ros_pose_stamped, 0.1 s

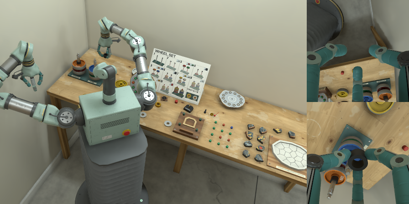R 629 -152 235, 0 0 -100, -75 66 0, 26, tips 0 -21 146, 19 10 146, -19 10 146. L 356 334 311, 0 0 -100, 50 87 0, 42, tips 0 29 146, 25 -15 147, -25 -15 147. Base. Camera -953 286 1409, 63 -34 -70, -39 -92 10
right_pose: {position: {x: 0.6293, y: -0.1521, z: 0.2346}, orientation: {x: -0.409, y: 0.912, z: 0.000, w: 0.001}}
right_gripper: {position: 0.0265}
right_thumb: {thumb_x: 0.0000, thumb_y: -0.0213, thumb_z: 0.1458}
right_index: {index_x: 0.0185, index_y: 0.0104, index_z: 0.1459}
right_middle: {middle_x: -0.0185, middle_y: 0.0103, middle_z: 0.1460}
left_pose: {position: {x: 0.3558, y: 0.3340, z: 0.3108}, orientation: {x: -0.257, y: -0.966, z: 0.001, w: 0.002}}
left_gripper: {position: 0.0418}
left_thumb: {thumb_x: 0.0000, thumb_y: 0.0290, thumb_z: 0.1462}
left_index: {index_x: 0.0250, index_y: -0.0146, index_z: 0.1470}
left_middle: {middle_x: -0.0248, middle_y: -0.0147, middle_z: 0.1469}
base: {forward: 0.0000, left: 0.0000, turn_left: 0.000}

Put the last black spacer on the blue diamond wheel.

right_pose: {position: {x: 0.6286, y: -0.1536, z: 0.2348}, orientation: {x: -0.409, y: 0.912, z: 0.001, w: 0.002}}
right_gripper: {position: 0.0115}
right_thumb: {thumb_x: 0.0000, thumb_y: -0.0126, thumb_z: 0.1426}
right_index: {index_x: 0.0069, index_y: 0.0030, index_z: 0.1399}
right_middle: {middle_x: -0.0056, middle_y: 0.0043, middle_z: 0.1400}
left_pose: {position: {x: 0.3552, y: 0.3325, z: 0.3114}, orientation: {x: -0.257, y: -0.966, z: 0.000, w: 0.002}}
left_gripper: {position: 0.0412}
left_index: {index_x: 0.0248, index_y: -0.0146, index_z: 0.1471}
left_middle: {middle_x: -0.0247, middle_y: -0.0147, middle_z: 0.1470}
base: {forward: 0.0026, left: 0.0023, turn_left: 0.012}
